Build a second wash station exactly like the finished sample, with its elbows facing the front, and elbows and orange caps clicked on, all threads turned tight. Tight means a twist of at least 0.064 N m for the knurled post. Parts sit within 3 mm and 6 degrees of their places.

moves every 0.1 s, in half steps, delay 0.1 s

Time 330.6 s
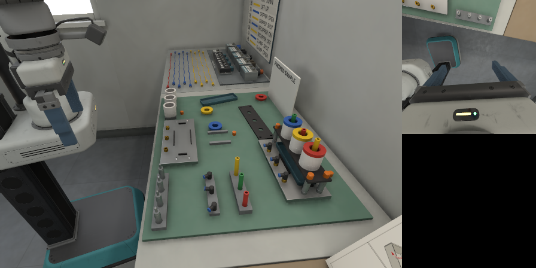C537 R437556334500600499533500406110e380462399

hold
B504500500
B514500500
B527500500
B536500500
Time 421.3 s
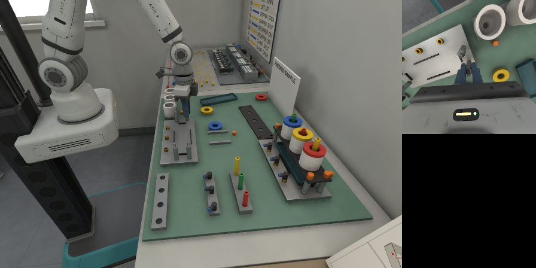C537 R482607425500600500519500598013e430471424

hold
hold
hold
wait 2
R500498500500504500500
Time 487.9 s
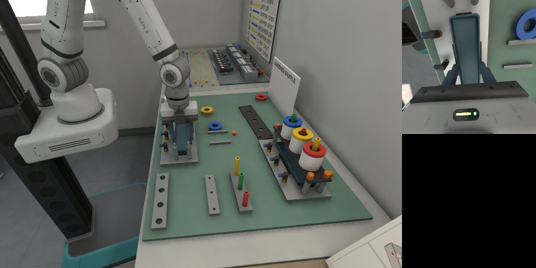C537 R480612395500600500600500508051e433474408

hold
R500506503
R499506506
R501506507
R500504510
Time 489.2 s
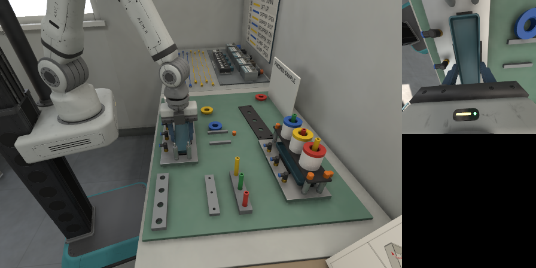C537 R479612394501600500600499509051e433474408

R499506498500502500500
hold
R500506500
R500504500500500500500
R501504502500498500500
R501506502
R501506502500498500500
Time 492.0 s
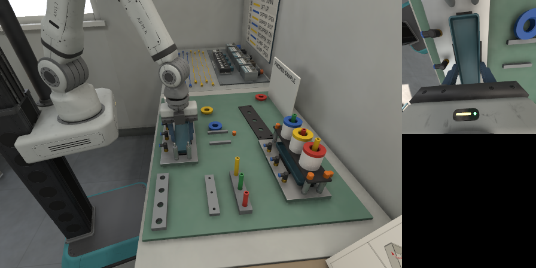C537 R479612394501600500600499509051e433473408

R497506500
R499504498500502500500
R500504497
R500506497
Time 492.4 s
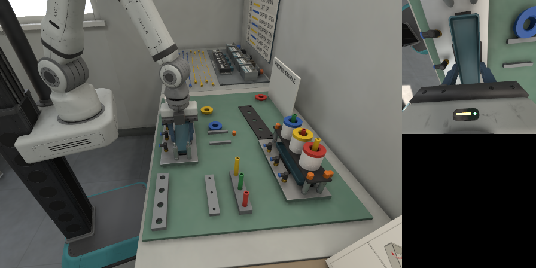C537 R479612394500600500600500507051e433474408

R501506494
R502506493
R503504490
R503504488
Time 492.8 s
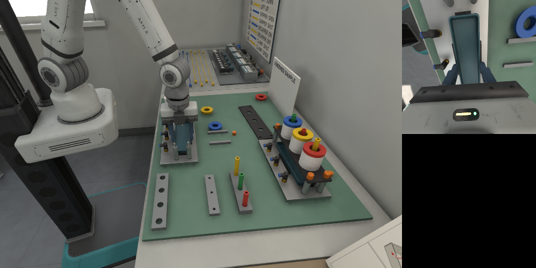C537 R479612394500600500600500507051e433474408

hold
R503506490
R502506496497498500500
R501504502
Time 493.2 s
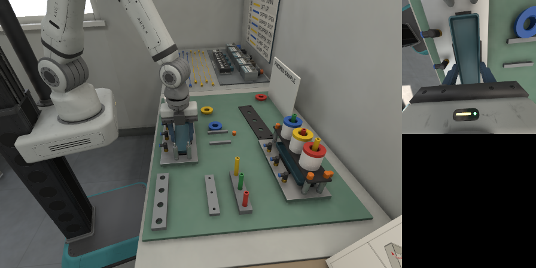C537 R479612394500600501600500507051e433474407

R502504506499498498500
R500504510
R499506508500500500500
R499506506
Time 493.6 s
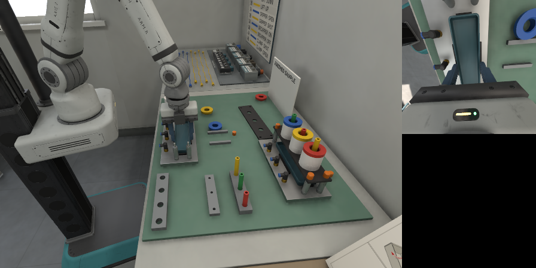C537 R480612395501600500600499509051e433474408

R498506504
R498504501500498500500
R499504498
R499506496
hold
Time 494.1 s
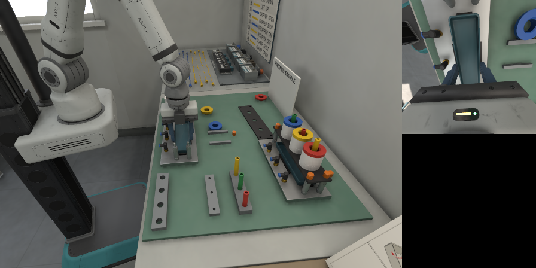C537 R479612395500600500600500509051e433474408

R501504494
R500504497500502500500
R500506497
R499506498
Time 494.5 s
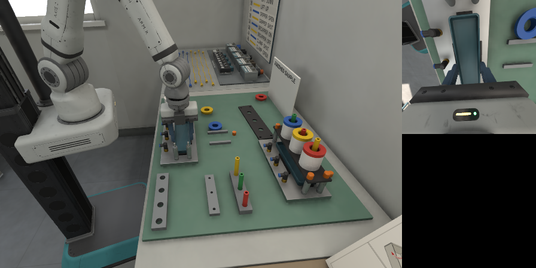C537 R479612394500600500600500509051e433474408

R496504498
hold
R494506499
R493506498
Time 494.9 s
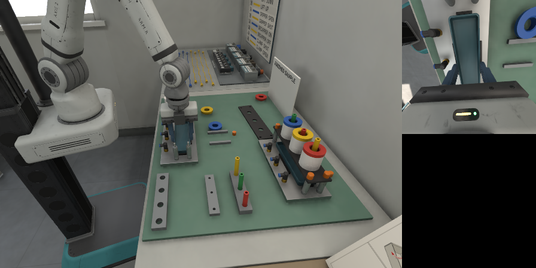C537 R479612394500600500600500509051e433474408

R490506497
R489504499
R486506498
R487506500
hold
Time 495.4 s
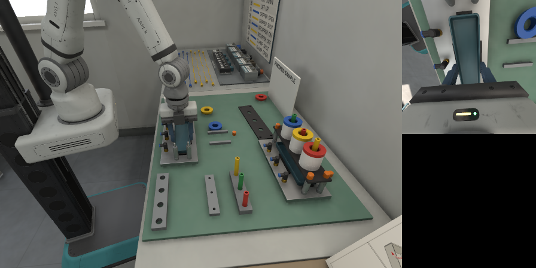C537 R479612394501600500600499508051e432473408

hold
R499498498500500500500
hold
hold
hold
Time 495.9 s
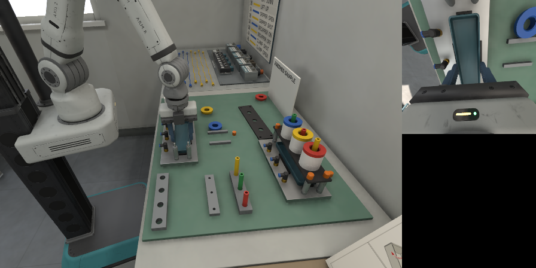C537 R479612394502600500600498508051e432473408

hold
R500500500500500500500
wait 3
R494502499500500503508
R489502499501500504500
R487482500
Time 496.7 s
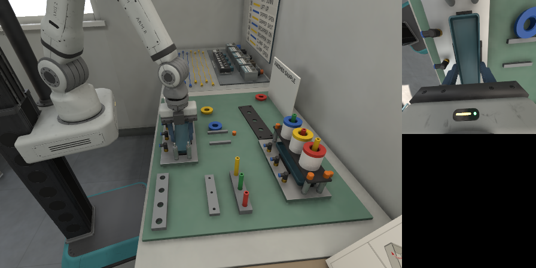C537 R479612394501600500600499508051e432473408

R497458502
R531454517498498501500
R567466531498496501500
R596488544501496502500
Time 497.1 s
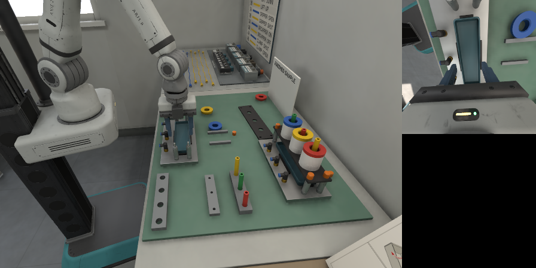C537 R480606395500600500600500509059e429471410

R605498550500496500515
R608502553500496500500
R610504553500496500500
R612504552502496499500
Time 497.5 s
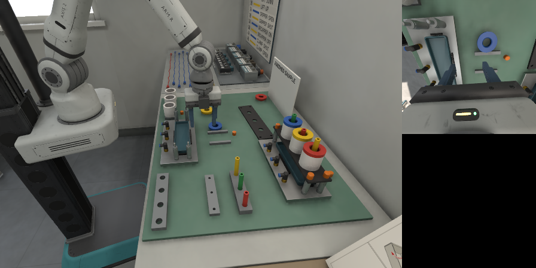C537 R500604405499600500599501512068e439476414

R609504552502496499500
R609504552502496499500
R609504552502496499500
R608504550500496497500
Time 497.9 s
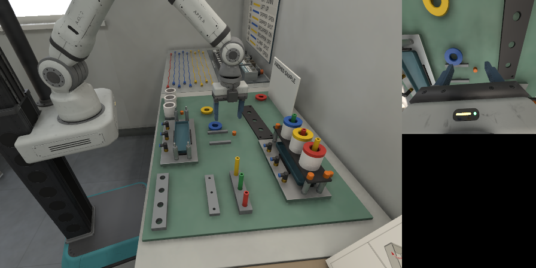C537 R523605415499600500599501515074e452486419

R601502548499496498500
R578502538
R554502526502498499500
R526500510
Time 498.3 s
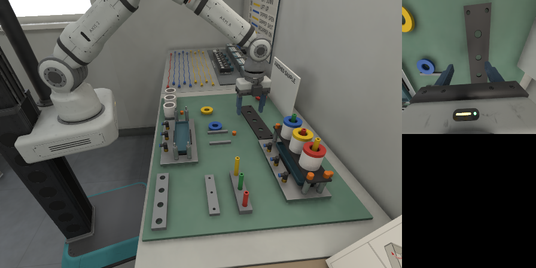C537 R543606425499600500599501517074e463499424

hold
R500500500
hold
hold
R503512500
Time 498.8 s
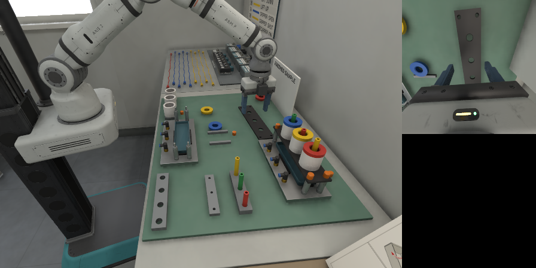C537 R546606426499600500598500517074e465501424

R506524501499500498500
R506542501
R503550500
R500544500
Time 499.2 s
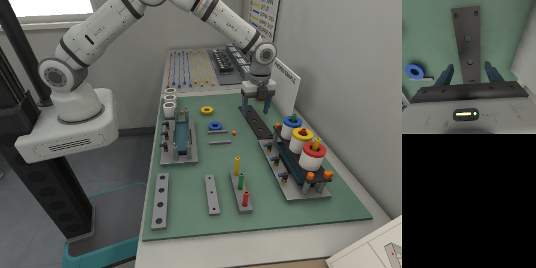C537 R547611427500600500598500518074e467504424

R500530500
R500512500
hold
R500502500
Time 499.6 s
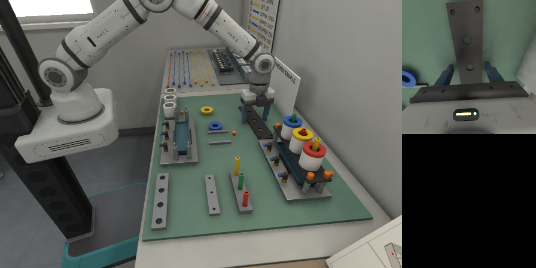C537 R547618427500600500598500518074e469507424

R500502500500500500474
hold
hold
hold
hold
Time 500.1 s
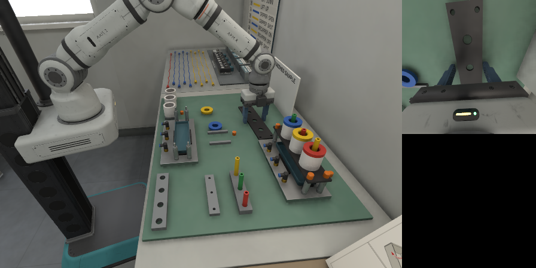C537 R547618427500600500598500518061e469507424

hold
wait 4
R493480498
R481460492
R450446478500502500500
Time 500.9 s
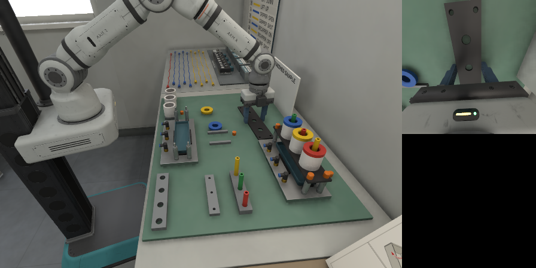C537 R547617426500600500598500518057e469506424

R417450466500504500500
R401458458500504500500
R395462457500504500500
R395464457500504503500
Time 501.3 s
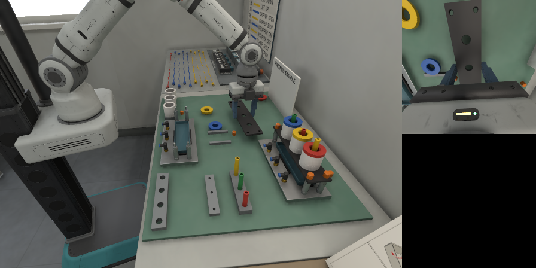C537 R533607421501600500599499516057e458492421

R394464456500504503500
R394466456
R394466456500504500500
R395466457
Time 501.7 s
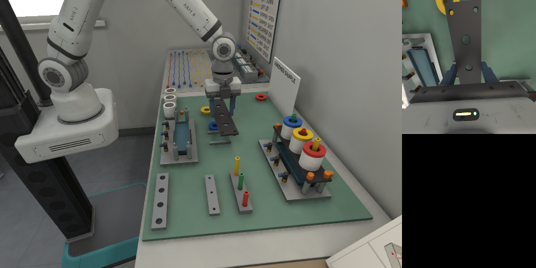C537 R511601412500600500599500513057e443479418

R395470457498504501500
R397480456498504501500
R401490458
R424500468501502502500
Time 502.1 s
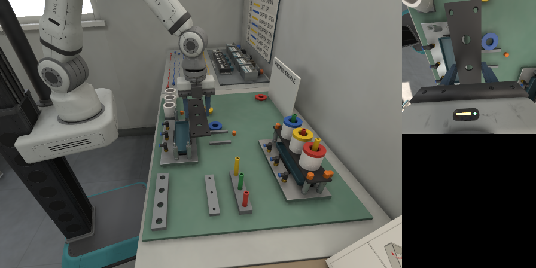C537 R490595403500600500599500510057e426469415

R448504480
R477504490498502501500
hold
R500498500500500500500
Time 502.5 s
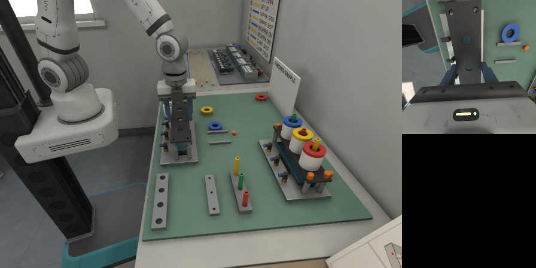C537 R479596398500600500600500509057e419466414

hold
hold
hold
hold
R500502500
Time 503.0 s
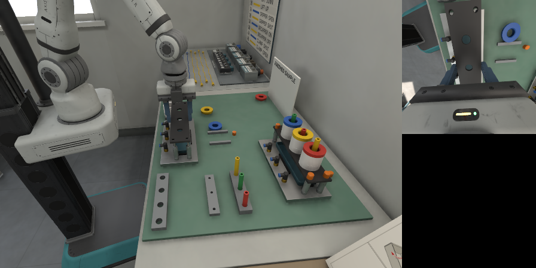C537 R479595398500600500600500509057e419466414

R503506500
R503510500
R503510500
R500510500
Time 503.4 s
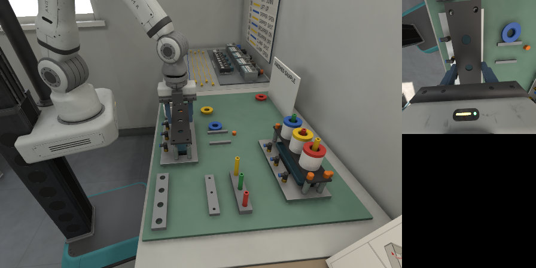C537 R479597398500600500600500509057e420467413

R500510500
R500512500
R499512498
R499510498
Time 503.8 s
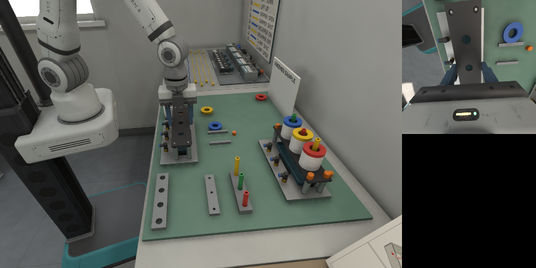C537 R479600398500600500600500509057e422468413

R499510498
R500510500
hold
R499504498
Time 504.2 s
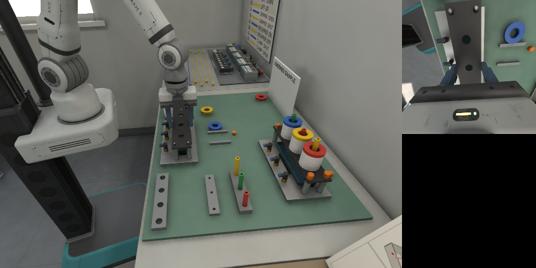C537 R479601398500600500600500509057e424468412

hold
hold
R500498500500500500500
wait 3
R500500500500500500510
R500500500500500500508
hold
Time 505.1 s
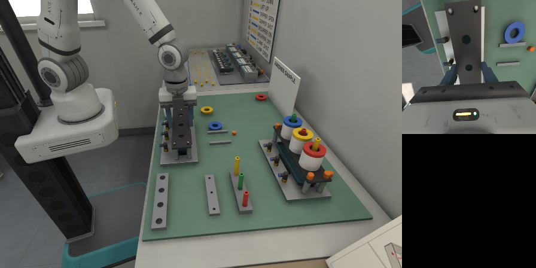C537 R479601398500600500600500509057e424468413

hold
hold
hold
R502494499
R506478501500498500500
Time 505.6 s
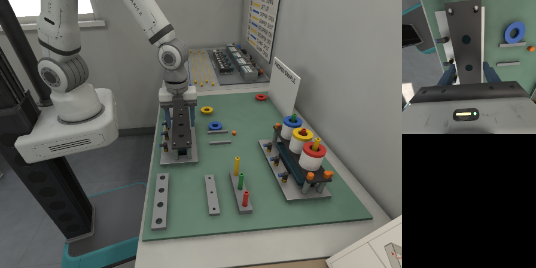C537 R479601398500600500600500509065e424468413

R521468504500492500500
R557472511500480500500
R591490515500472500463
R608510517500468500500
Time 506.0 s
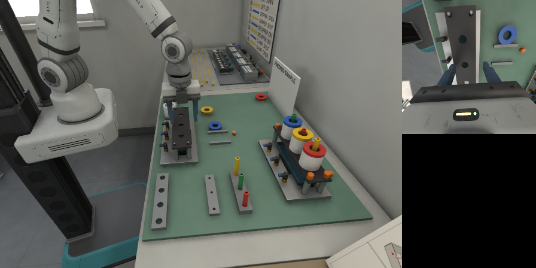C537 R484596399500600500599500515065e424468414

R605524517500466500500
R602532517500466500500
R602540517499468498500
R598542518499468498500
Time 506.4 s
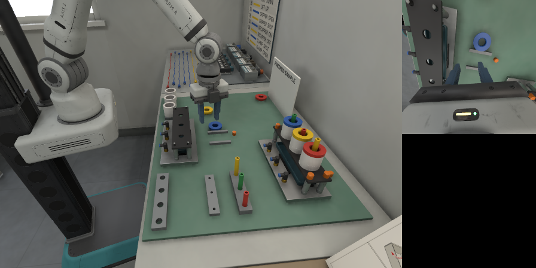C537 R505600403499600500593501538037e439477414

R585538515502472499500
R563526509502478499500
R538516506500488497500
R517506505499494498500
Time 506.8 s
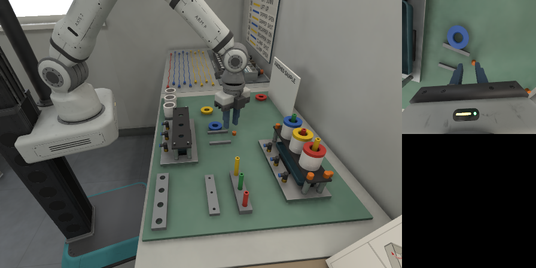C537 R523608405499600500584501555028e453488414

hold
hold
hold
hold
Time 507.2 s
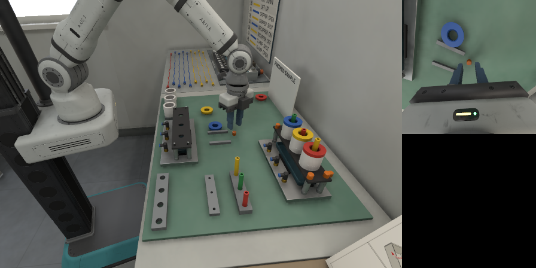C537 R525609406500600499582501557028e454489414

hold
R500518497502500499500
R500534497
R500542497
R502534499
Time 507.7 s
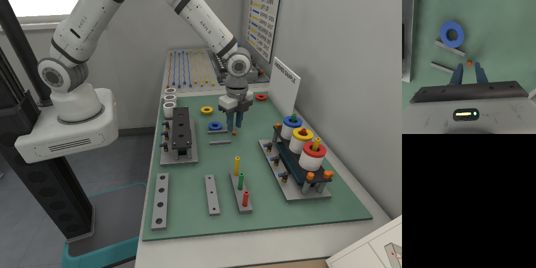C537 R525612406500600500582500557028e456491414

R500520500
hold
hold
R500498500500500500472
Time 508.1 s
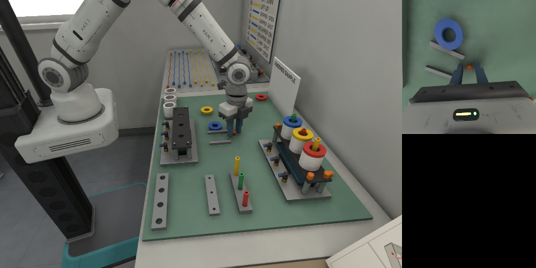C537 R525617406500600500582500557028e458493413

hold
hold
hold
hold
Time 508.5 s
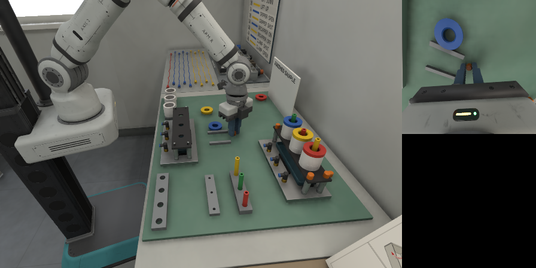C537 R525617406500600500582500557013e458493413

hold
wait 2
R495478497
R485456487
R459444464
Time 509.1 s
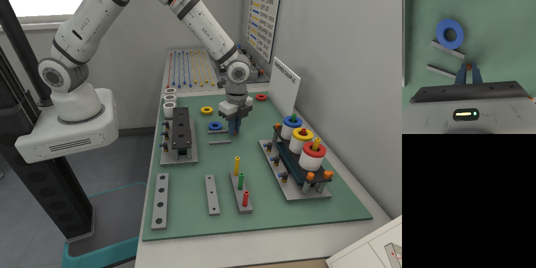C537 R525614405500600500582500557012e457492413

R433450441
R419456429
R415458427
R415460427
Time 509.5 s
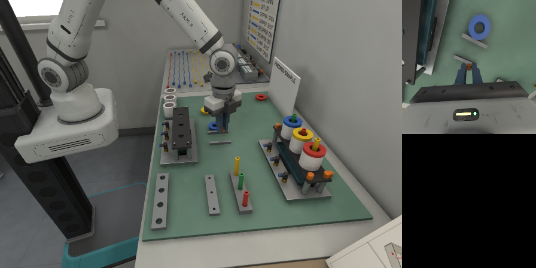C537 R511604393501600500582499557012e446483409

R415460424
R416462426
R422464429
R440478446
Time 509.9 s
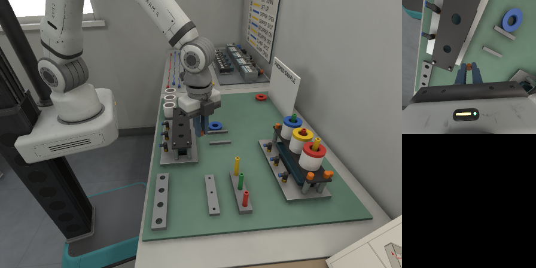C537 R494596378501600500582499557012e432474404

R459492464
R479502483
hold
R499500498
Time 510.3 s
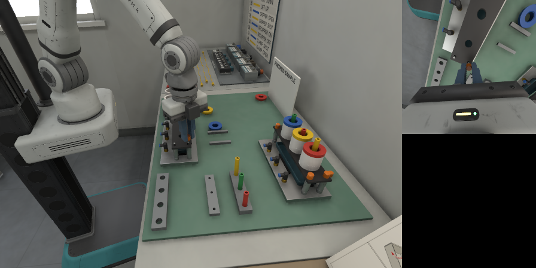C537 R487594372500600500582500557012e426471402

hold
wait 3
R500506500
R498512501
R498514501
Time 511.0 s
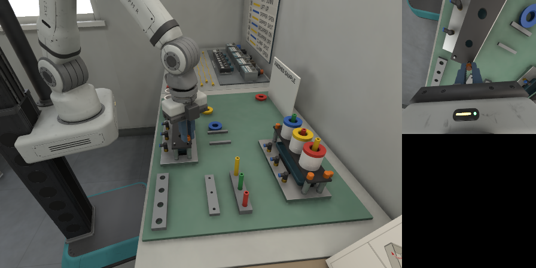C537 R486595372500600500582500557012e426471402

R500510500
R500510500
R500510500
R498512501
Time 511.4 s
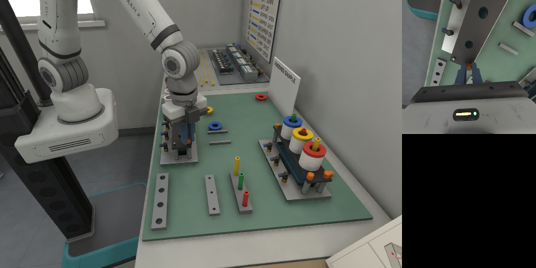C537 R486597372500600500582500557012e427472401

R500514500
R500516500
hold
hold
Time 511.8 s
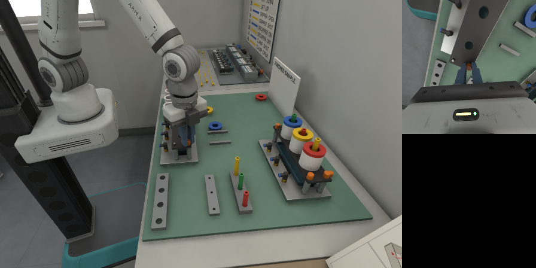C537 R486599372500600500582500557012e428473401

R499502498500500500510
R499502498500500500508
hold
hold
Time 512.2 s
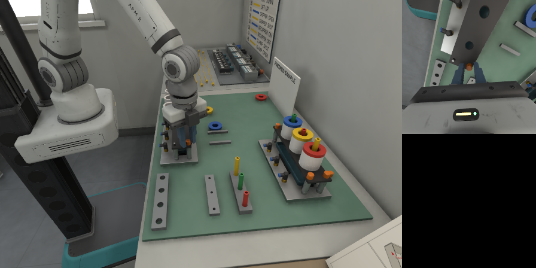C537 R486599372500600500582500557022e428473401

R501496502500502500500
R501478502500506500500
R508462504501514502500
R542466515504528502500
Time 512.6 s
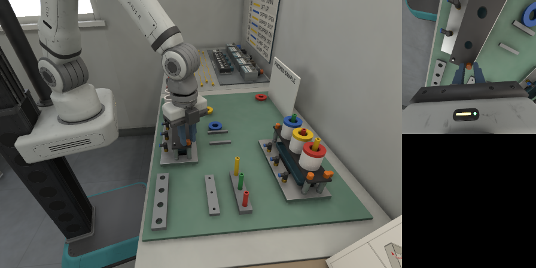C537 R487597372500600500584500555020e428472401

R581484528508542504507
R605500537511550504500
R608502537511554504500
R605498537511554501500
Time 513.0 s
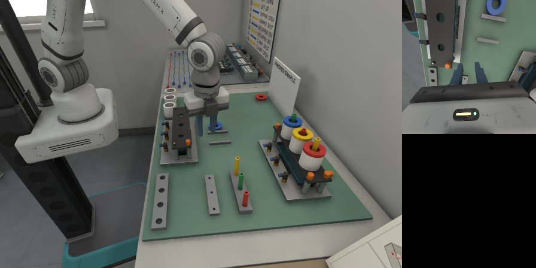C537 R503594378498600506596500528027e434476402

R606498539510552500500
R608500537512552499500
R608500537512552499500
R608500537512552499500
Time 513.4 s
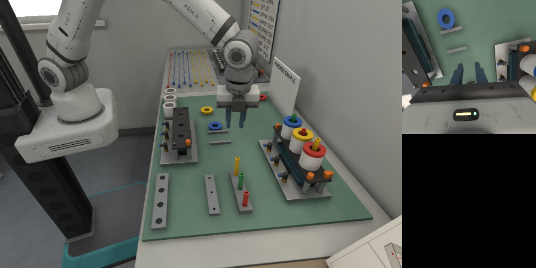C537 R524594385501599514600500491027e447485402

R608500537510552497500
R610500536511554494500
R610498536511554494500
R611498535509552493500
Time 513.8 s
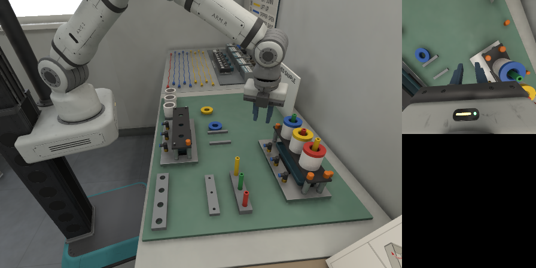C537 R546594393509598519589500455027e458495403

R610502533508552491500
R603520531508554491500
R596540529508554491500
R588558525505552491500
